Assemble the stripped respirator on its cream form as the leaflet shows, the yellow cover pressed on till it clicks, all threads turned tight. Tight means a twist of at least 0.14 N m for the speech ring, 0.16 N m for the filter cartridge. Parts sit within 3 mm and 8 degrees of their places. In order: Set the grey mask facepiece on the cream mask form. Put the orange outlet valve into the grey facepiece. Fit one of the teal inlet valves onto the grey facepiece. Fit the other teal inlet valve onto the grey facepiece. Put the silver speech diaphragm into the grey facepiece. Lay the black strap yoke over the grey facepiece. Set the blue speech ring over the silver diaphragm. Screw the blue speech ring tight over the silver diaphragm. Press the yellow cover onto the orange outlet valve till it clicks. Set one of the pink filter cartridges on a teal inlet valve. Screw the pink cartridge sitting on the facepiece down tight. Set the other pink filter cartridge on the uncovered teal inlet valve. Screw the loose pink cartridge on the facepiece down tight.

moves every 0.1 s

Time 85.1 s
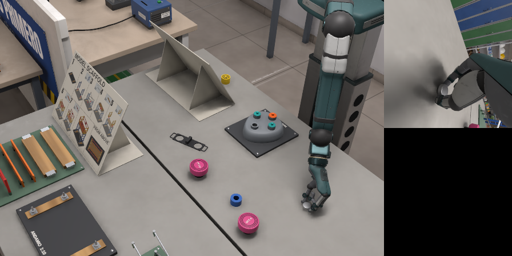C542 R599816512455587481539500408013t515527625i515566626m506543575e615688584

Rt500509497i501491497m500500497
Rt500511498i501490498
Rt501510498m500500497
Rm500500497
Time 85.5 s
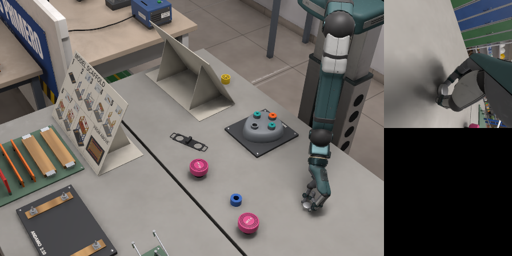C542 R599816512455587481538500408012t515528624i515565626m506544571e615688584

Rm500500497
Rm500500497
R500498500
R500492501m500500497
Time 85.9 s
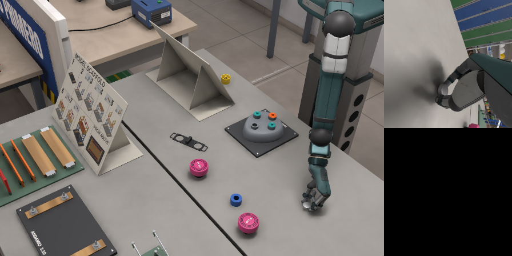C542 R599815512455587481539500408012t515528624i515565626m506544568e615688584

R499485504
R494482513500502500500t500509498m500500497
R488483524500504499500
R483491534500506499500m500501497
